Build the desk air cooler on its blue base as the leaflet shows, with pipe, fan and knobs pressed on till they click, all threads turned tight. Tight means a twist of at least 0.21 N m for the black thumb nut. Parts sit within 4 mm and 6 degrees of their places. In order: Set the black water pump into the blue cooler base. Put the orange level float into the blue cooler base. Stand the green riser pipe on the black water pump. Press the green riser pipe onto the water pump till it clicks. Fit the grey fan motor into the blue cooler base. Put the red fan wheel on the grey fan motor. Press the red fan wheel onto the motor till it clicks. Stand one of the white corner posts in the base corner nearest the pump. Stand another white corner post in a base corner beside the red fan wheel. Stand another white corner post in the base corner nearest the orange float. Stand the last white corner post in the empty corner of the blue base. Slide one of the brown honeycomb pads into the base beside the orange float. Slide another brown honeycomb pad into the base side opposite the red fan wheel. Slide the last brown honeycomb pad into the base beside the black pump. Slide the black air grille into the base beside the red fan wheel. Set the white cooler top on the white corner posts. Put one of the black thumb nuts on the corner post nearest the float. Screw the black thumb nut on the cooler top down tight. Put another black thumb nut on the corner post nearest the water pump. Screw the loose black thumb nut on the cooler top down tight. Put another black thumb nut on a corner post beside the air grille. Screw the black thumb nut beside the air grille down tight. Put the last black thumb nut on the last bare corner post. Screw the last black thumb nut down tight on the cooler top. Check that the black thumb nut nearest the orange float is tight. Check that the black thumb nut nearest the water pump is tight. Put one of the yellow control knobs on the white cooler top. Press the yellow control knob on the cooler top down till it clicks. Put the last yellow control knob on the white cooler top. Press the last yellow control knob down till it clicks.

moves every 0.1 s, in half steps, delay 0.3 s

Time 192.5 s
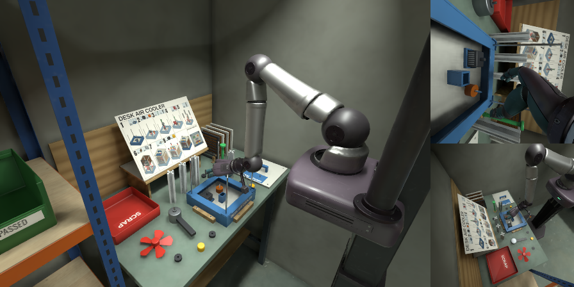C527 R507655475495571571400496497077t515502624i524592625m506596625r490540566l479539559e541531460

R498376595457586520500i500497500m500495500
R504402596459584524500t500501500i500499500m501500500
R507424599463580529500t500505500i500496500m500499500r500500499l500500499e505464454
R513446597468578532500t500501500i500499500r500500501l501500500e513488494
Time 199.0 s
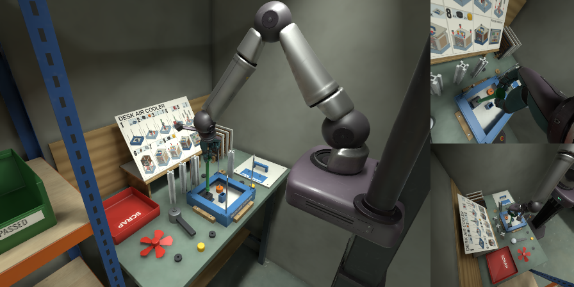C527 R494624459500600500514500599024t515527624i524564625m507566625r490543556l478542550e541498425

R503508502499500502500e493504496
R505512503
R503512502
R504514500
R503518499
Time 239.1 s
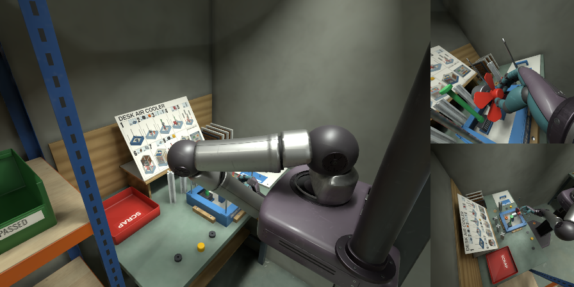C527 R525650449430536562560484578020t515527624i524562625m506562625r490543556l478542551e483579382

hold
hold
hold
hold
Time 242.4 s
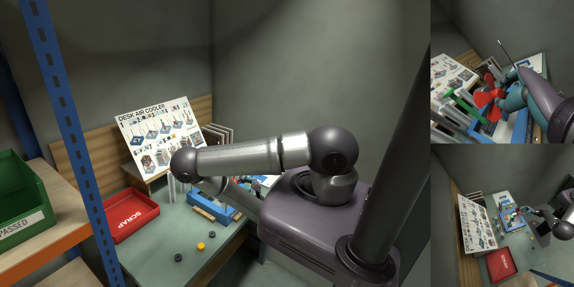C527 R526650449427526563561485578020t516527624i523562625m506562625r490543556l478542551e485585383

hold
hold
R501498503
R498498503
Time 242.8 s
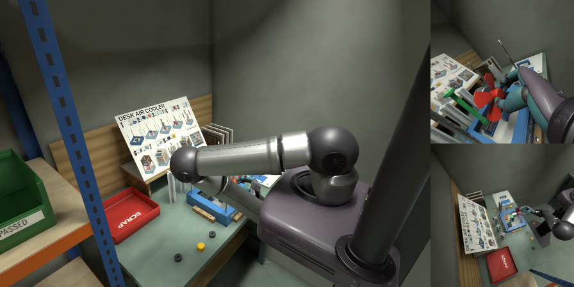C527 R525650449427526563561485578020t515527624i524562625m506562625r490543556l478542551e485584383

R493498508
R492498509
R493498508
hold
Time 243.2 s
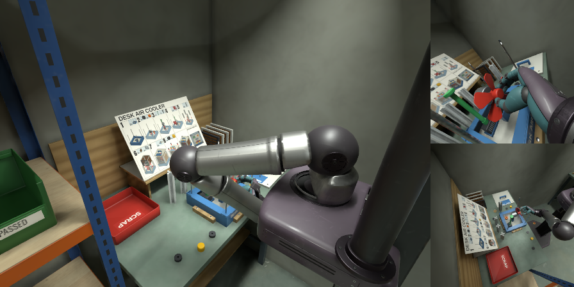C527 R525650449427526563561485578020t515527624i524562625m506562625r490543556l478542551e484584383

hold
hold
hold
R499500502
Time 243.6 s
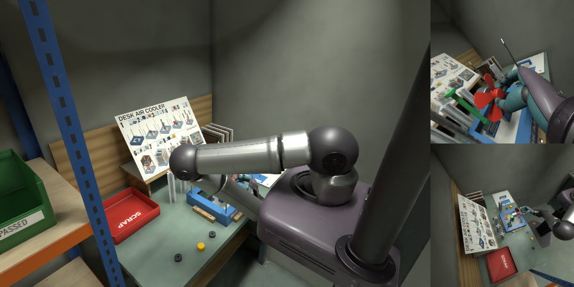C527 R524649450427526563561485578020t515527624i524562625m506562625r490543556l478542551e484583383

R497500505
hold
hold
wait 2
Rt502515496i498491497m500495498
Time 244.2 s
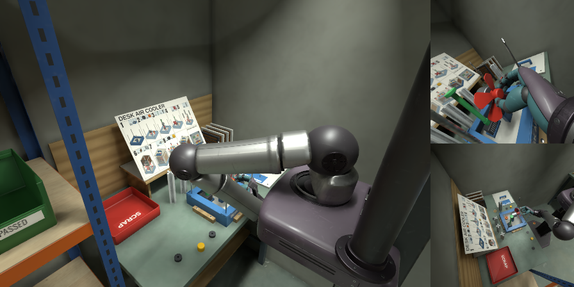C527 R523650451427526563561485578020t515527624i524562625m506562625r490543556l478542551e484582383

Rt501505499i499497499m500498499
Rt500499500i500501500m500501500
Rt500497500i500503500m500503500
Rt500495500i500505500m500505500
Rt500492500i500511500m500510500r500500503l500498504
Rt500496500i500508500m500508500r500499504l500499503
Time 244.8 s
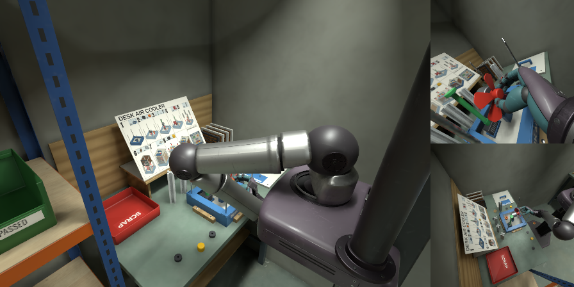C527 R523650451427526563561485578022t515526624i524563626m506563625r490543556l478542551e484582383

Rm500504500r500498507l501498506
hold
Rt501501500r500500503l500500503e503494518
Rr500500502l500500502e506488536
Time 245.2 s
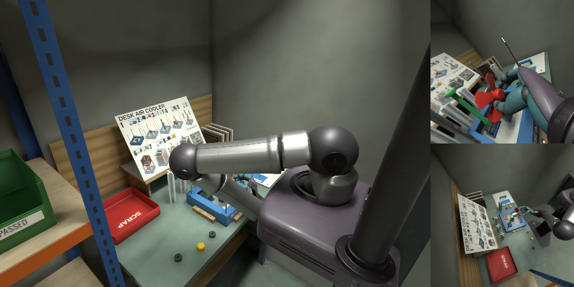C527 R523649451427526563561485578038t514519624i524573626m506572625r490542559l478540554e484582383

Rr500500502l500500502e511482556
R510500492504498498500e513494552
R524498480508496491500r500499501e512518526
R527498467521492477500r500499501e509544494
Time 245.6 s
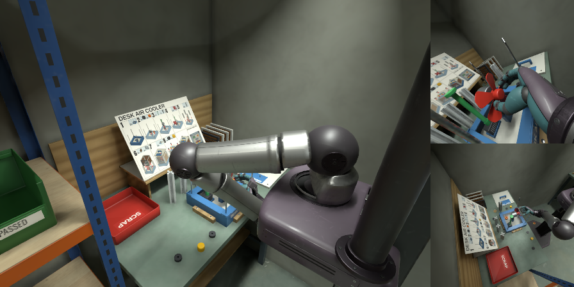C527 R523649451427526563561485578038t515520624i524573625m506573625r490541564l478539558e484582385

R516496465535486458500
R501494468549480443500
R491494473557478434500e510568452
R487496476556478435500e511562455
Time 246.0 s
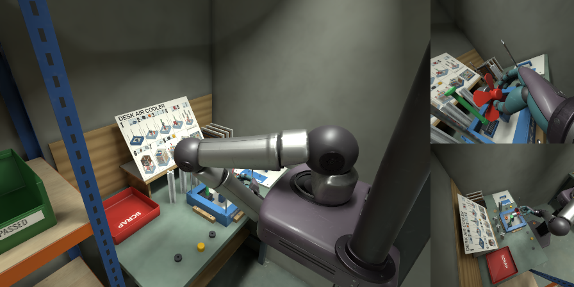C527 R525649449427527563559480578038t515520624i524573625m506573625r490540566l478539559e486583390

R488496481549482446500e514550473
R488500488536486461500e510532487
R486504501522492476500
R482508510
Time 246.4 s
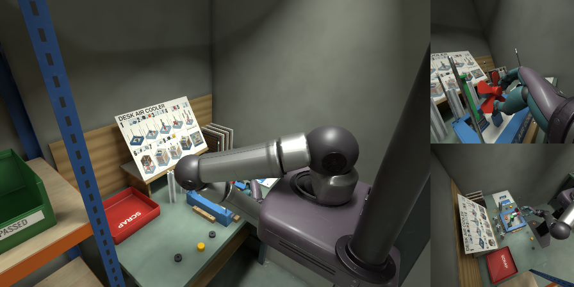C527 R524649444430533563539444573038t515520624i524573625m506573625r490540566l478539560e487593383

R483510513e498504487
R484508514e499504483
R486508512
R483510516
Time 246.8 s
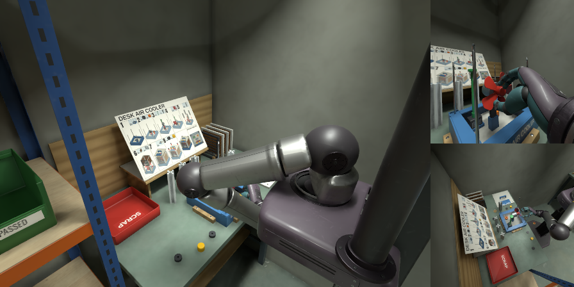C527 R522649443432535564524428565038t515520624i524573625m506573625r490540566l478539560e488596381

R480512518m500501502
R477514519
R473516521m500501504
R470518522m499502505
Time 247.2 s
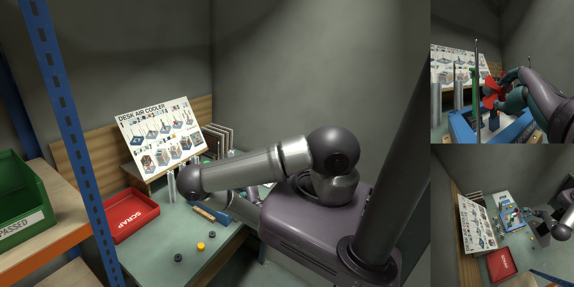C527 R521650445433535565524427564038t515520624i524573625m506573623r490540566l478539560e488597379

hold
Rm499503507
Rm499504508
hold
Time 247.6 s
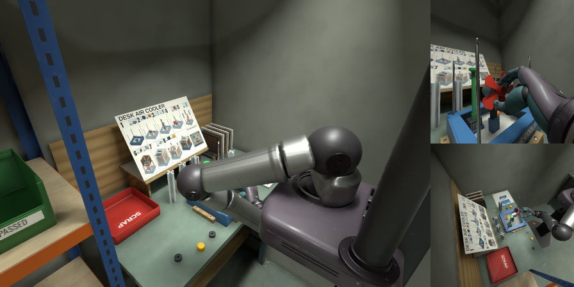C527 R520650445433534566524426562037t515520624i524573625m507572621r490540566l478539560e488596379

Rm499504508
Rm499504508
R481514516
R490510508m499503508
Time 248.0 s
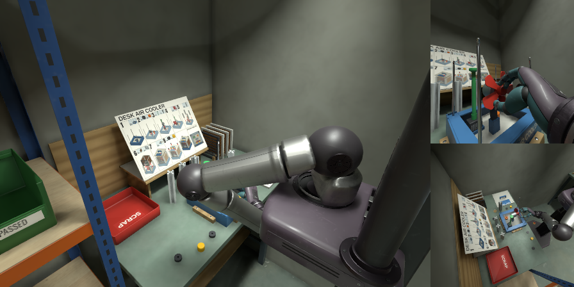C527 R520650445434533567525425562038t515520624i524573625m507573623r490540566l478539560e488596379

R499506502m499503507
R506502494
R514496488e503502514
R522488483
R525486482
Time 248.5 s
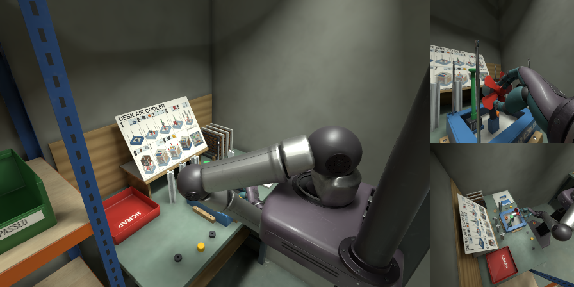C527 R521650444433534567525426562037t515520624i524573625m507572626r490540566l478539560e488596379

Rm500501499
R515492490m500499496
Rm501498496
hold
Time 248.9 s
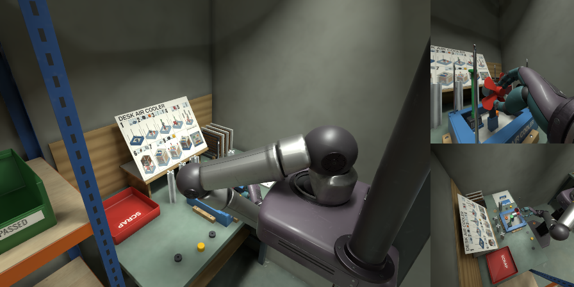C527 R523649442432535565523427564039t515520624i524573625m506575630r490540566l478539560e488597381

hold
hold
hold
hold
R505500499
